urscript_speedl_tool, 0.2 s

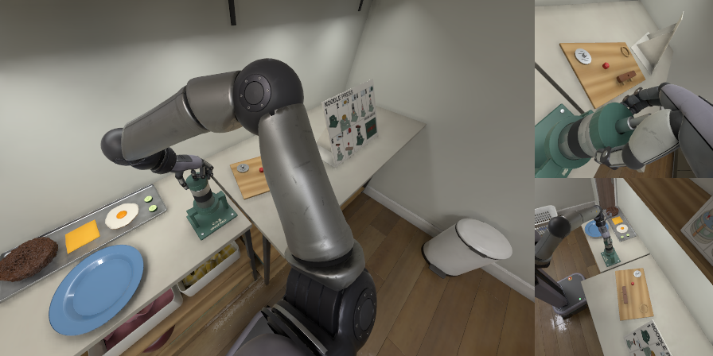R -205 383 348, 0 100 0, 76 0 66, 52, tips 11 7 104, 20 71 106, 5 71 105, -9 36 46. Base. Head -49 47. Camera 585, 0 73 68, 100 0 0

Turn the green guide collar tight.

speedl(in_tool([-0.005, 0.001, 0.001, -0.03, 0.01, 0.14]), a=5)
rq_move(132)
set_thumb([-0.007, -0.116, 0.015])
set_index([0.005, 0.050, 0.005])
set_middle([0.000, 0.055, 0.010])
set_ring([0.000, 0.000, 0.000])
set_base([0.000, 0.000, 0.00])
set_head([0.00, 0.00])
